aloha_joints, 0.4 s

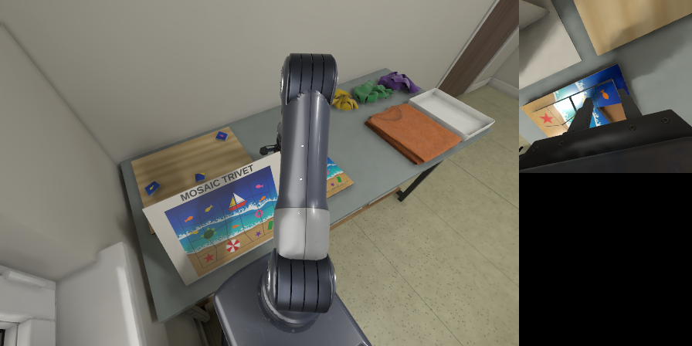R joints 31 56 86 -1 37 -115, 459 -246 845, 0 -1 -100, 99 -11 0, 48. Torso joints 572. Base. Head -29 53. Camera 7 116 1590, 53 -29 -80, -48 -88 0
[0.550, 0.985, 1.503, -0.013, 0.651, -2.004, 0.44, 0.572, 0.000, 0.000, 0.000, -0.504, 0.921]

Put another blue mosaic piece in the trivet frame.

[0.505, 0.995, 1.390, -0.013, 0.756, -1.996, 0.48, 0.572, 0.000, 0.000, 0.000, -0.503, 0.920]
